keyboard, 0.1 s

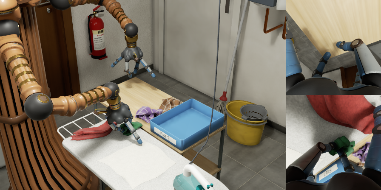R -127 1223 1677, 16 97 20, 74 -25 63, 5, tips 0 -1 177, 135 0 166, 1 23 177, -135 0 167. L -86 1145 2161, 0 100 0, -50 0 -87, 34, tips 0 27 179, 146 0 157, 0 -27 179, -146 0 158. Base. Camera 2124, -1 52 86, 100 2 0

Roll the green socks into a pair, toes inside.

R> d1 r4 k1 j1 x5 index -2 0 2 ring 2 0 1
